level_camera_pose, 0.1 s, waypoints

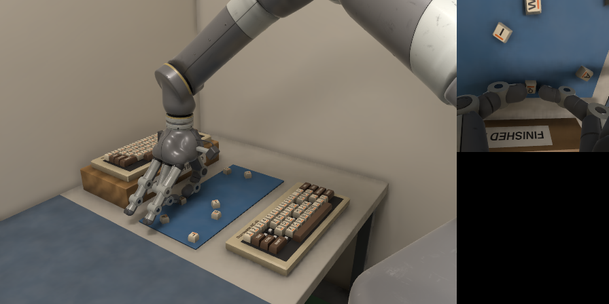R -113 478 805, -4 100 -5, -61 -6 -79, 15, tips 0 -20 158, 30 125 157, 0 18 160, -30 124 158. Camera 497, 0 41 91, 100 0 0
R472620451496600495439494421015t500500500i500500500m500500500r500500500

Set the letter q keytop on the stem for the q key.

R472620451496600494440493420015t500500501r500501499
